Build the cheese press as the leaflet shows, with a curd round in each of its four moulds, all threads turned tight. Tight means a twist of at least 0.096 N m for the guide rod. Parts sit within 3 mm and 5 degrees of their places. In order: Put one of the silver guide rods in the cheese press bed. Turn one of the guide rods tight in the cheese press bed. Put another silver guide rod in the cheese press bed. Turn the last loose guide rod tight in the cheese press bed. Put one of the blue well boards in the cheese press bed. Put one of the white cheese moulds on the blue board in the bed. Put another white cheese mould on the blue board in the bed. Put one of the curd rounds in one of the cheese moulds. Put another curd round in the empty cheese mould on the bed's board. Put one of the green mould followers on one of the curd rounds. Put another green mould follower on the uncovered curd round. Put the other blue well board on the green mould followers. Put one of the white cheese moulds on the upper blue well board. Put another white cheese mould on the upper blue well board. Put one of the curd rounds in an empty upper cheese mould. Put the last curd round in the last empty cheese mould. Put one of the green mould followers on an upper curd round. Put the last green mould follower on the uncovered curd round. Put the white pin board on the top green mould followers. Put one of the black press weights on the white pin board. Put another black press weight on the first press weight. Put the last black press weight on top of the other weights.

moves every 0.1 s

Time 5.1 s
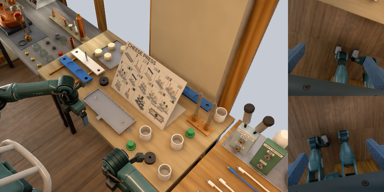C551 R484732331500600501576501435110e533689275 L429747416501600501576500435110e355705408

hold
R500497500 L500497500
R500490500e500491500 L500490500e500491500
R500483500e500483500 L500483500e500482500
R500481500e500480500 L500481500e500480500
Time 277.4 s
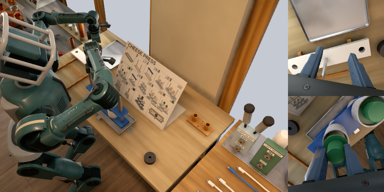C551 R446749470500600501526501403030e469686398 L433771556500600500525500403047e359726563

hold
R501504500
R501510499
R501513499
R501513499
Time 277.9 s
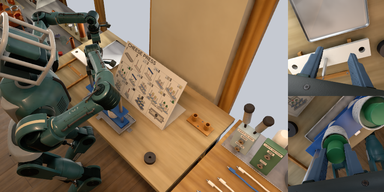C551 R447753470500600501526501403030e470688399 L433771556500600500525500403047e359726563

R500511500
R500508500
R500505500
R500503500
hold
hold
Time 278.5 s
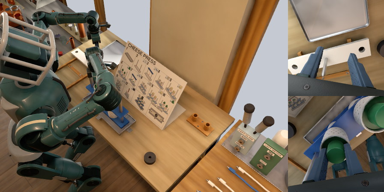C551 R447756470499600501526501403030e470690399 L433771556500600500525500403047e359726563

R500500500500500500540 L490500499500500497485
R500500500500500500540 L477499498501500494500
R499500500500500499538 L464497497502500491500
R500500500 L459497496503500489500e448540472
L462498497502500490500e451528469
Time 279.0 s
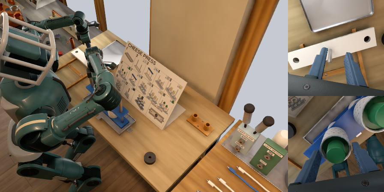C551 R447756470500600501526501403064e470690399 L419770555513599503525500403032e341740555

R500498500 L469498498502500493500e460514472
R500489500 L483499499501500496500e478505483
R501480498
R505478492500499500500
R509481483500497500500
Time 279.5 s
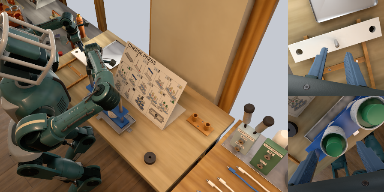C551 R448750468500600501526500404075e470687397 L411769554520598505525500403032e331744547

R514487471500495501500e505496468 L500500499
R519492460499493501500e507499457
R521497455500492500500
R522501454500492500500
R523505455499492500500
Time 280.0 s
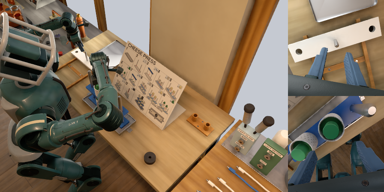C551 R458746447500600501539501408075e473688373 L411769554520598505525500403032e331744547

R524508455499492500500
R526511457499492500500e499515455
R529514460500492500500e496516458
R532516464500492500500
R534518467499492500500
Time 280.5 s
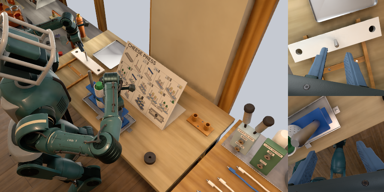C551 R473752425500600501552501415075e473698349 L411769554520598505525500403032e331744547

R536520469499493500500
R537521471500493500500
R538520473500493500500
R539520473500493500500e495513485
R539520475500493500500e497510491
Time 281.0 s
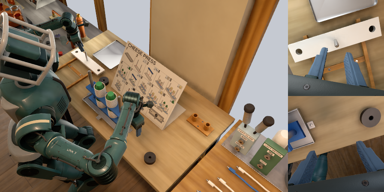C551 R494763409499600501563501423075e470708337 L411769554520598505525500403032e331744547

R538519476500494499500
R532516480499495499500
R525512484499496499500
R514507492
R505502497500499500500
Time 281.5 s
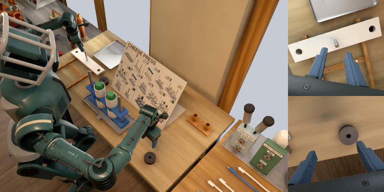C551 R509771399500600500570500428075e470712335 L411769554520598505525500403032e331744547

hold
hold
hold
hold
L502513501
L505527502
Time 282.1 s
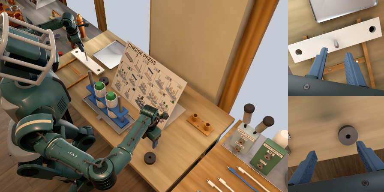C551 R509771399499600500570500429075e470712335 L411771554520598505525500403032e330744547

L505531502
L505528501e498501498
L505523501e499503499
L504519502
L503515501
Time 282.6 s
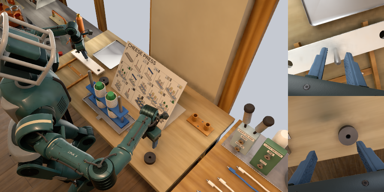C551 R509771399499600500570500429075e470712335 L414786555520598505525500403032e329744546

L502512500
L501507500
hold
L500500500
hold
L500500500500500500468
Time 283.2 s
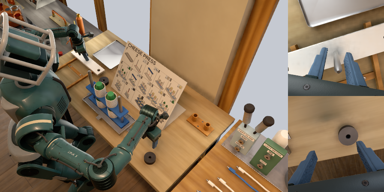C551 R509771399499600500570500429075e470712335 L414789555520598505525500403032e329743546

hold
hold
hold
hold
hold
L500499500
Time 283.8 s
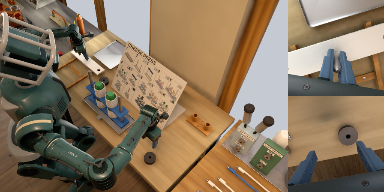C551 R509771399499600500570500429075e470712335 L414789555520598506525500403010e329743546

L500492500
L502484498
L507475490e508500507
L511468482
L517466473
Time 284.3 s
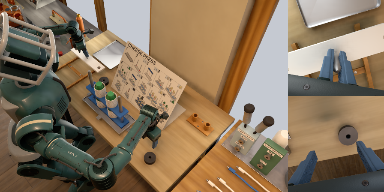C551 R509771399499600500570500429075e470712335 L417779551520598505525500403010e333742549

L521469465
L523470462
L523471461
L523472461500501500500
L524472461
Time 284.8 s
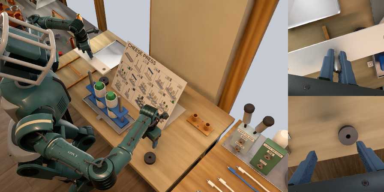C551 R509771399499600500570500429075e470712335 L429763531520598505525500403010e354728561

L524471462500500500500
L524471462e551457503
L524471462
L524471462
L524472461
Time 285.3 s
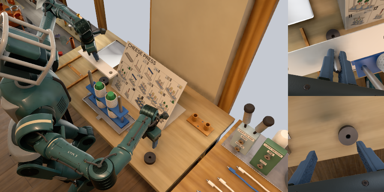C551 R509771399499600500570500429075e470712335 L442747509520598505525500403010e382705562

L524473460
L524474459e541463475
L523475459500501499500e537465471
L523476458e536469468
L522479456e535474466
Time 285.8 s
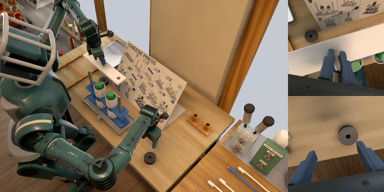C551 R509771399499600500570500429075e470712335 L455733487520598505524500403010e405686547

L520484454e533477463
L517488454e530481462
L512494460e524486467
L508499468
L504500483
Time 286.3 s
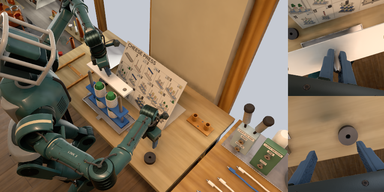C551 R509771399499600500570500429075e470712335 L463728464520598505524500403010e420676529

L501500495
hold
hold
L489502498
L478506496
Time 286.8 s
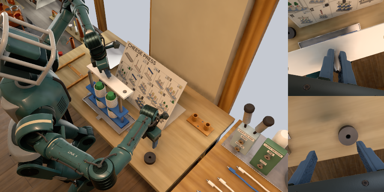C551 R509771399499600500570500429075e470712335 L462729463520598505524500403010e420676528

L480512497
L490517499
L497519500
L499519500
L500517500e503502499
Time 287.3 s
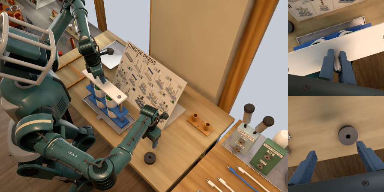C551 R509771399499600500570500429075e470712335 L456738462520598505524500403010e421678530

L500513500
L500510500
L500509501
hold
hold
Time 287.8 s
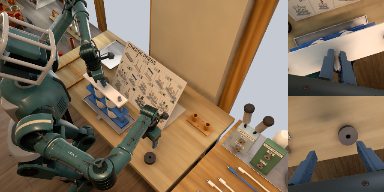C551 R509771399499600500570500429075e470712335 L456743461520598504524499403010e422679530

L500500500
hold
R500501500501500499500 L500501500501500500540
R500505498503500497500 L500501500501500500540
R499509494505500495500 L500500500500500500540
R499513491507500493500 L500500500500500500540
R498517489509500491500 L500500500500500500540
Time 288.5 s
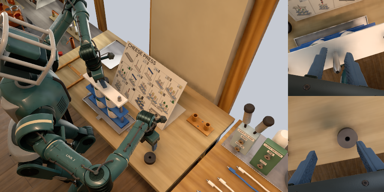C551 R509774397507600507570500429075e466715329 L456743462521598505524500403038e422679529

R498519487511500490500 L500500500500500500537
R498519486511500489500 L500498500
R498519487511500489500 L500488500
R498518488511500489500 L500477500
R498514489509500491500 L500467500
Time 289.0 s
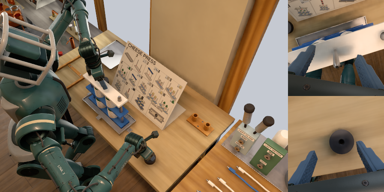C551 R508785390527593526570500429075e451723314 L456738462521598505524500403075e421678529

R499510492506500494500 L499464501
R500505496504500497500 L496470507500500501500
L492479516500500502500e484497511
L486490528500500502500e477504523
L480499539499499503500e472513533
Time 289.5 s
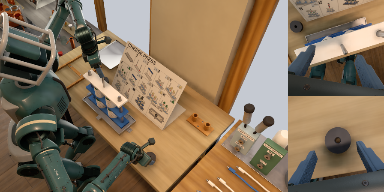C551 R508788387532589532570501429075e446725310 L452725469519598505524500403075e413676535

L478508544499499503500
L479515545500500503500
R500501500 L481521543500500504500
L483525542500500504500
L483528541499500503500
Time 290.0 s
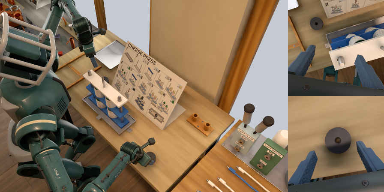C551 R508788387532589532570501429075e446725310 L441733492513599503524500403075e396691554

L483529539499500503500
L482529539500500503500e462534518
L482528539500500503500e460534513
L482528539500500503500e458536510
L482529539500500503500
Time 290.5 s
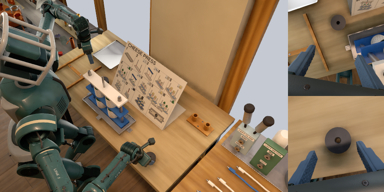C551 R508788387532589532570501429075e446725310 L432749514508600501524500403075e374711563

L482529539499500503500
L482529539499500503500
L482530539500500503500
L483528537500500503500
L486524532500499503500
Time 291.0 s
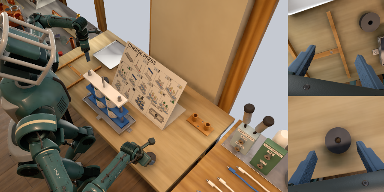C551 R508788387532589532570501429075e446724310 L422766535502600500524499403075e352729561

L490518524
L495509513
hold
hold
L501500500
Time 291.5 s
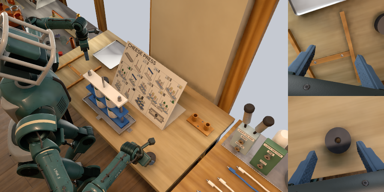C551 R508788387532589532570501429075e446724310 L419771542500600500525500403075e347731559

R500501500
R505509502 L500500500
R510517504
R510519506
R507517505
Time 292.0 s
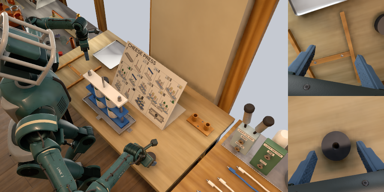C551 R511793389532589532570501429075e450726313 L419771542500600500525500403075e347731559

R505514504
R503511504e507500505
R502506502e505498504
R501501501500500499500
hold
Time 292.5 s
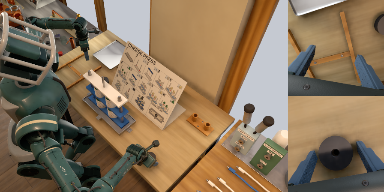C551 R513798391532589532570501429075e453726315 L419771542500600500525500403075e347731559

hold
R500500500500500500460
R500500500500500500460
R500500500500500500460
R500500500500500500460
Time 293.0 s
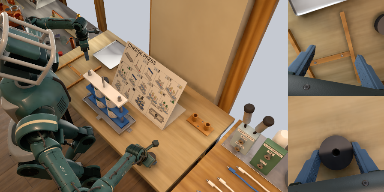C551 R513798391532589532570500429056e453726315 L419771542500600500525500403075e347731559

R500500500500500500460
R500500500500500500490
R500499500500500500490
R500493500500500500490
R499483501
R496469506
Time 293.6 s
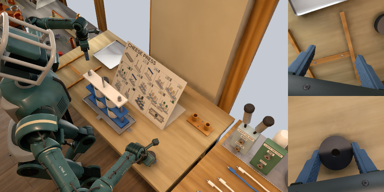C551 R512794391532589532570500429056e452725315 L419771542500600500525500403075e347731559

R491459511500500500500
R485456517
R479457523
R477459526
R476460527e510483510
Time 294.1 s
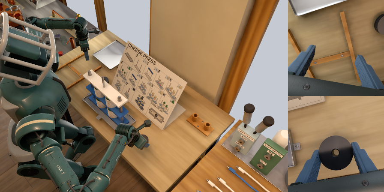C551 R502771402532589532570500429056e453720315 L419771542500600500525500403075e347731559

R476460527
R476459527
R476461526
R475461527
R475462529
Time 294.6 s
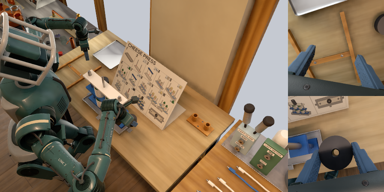C551 R488750417532589532570501429056e460710324 L419771542500600500525500403075e347731559

R475463530e514472527
R475465531e512469530
R474467533e511469534
R474470534500500499500e510471537
R474473536e507471540
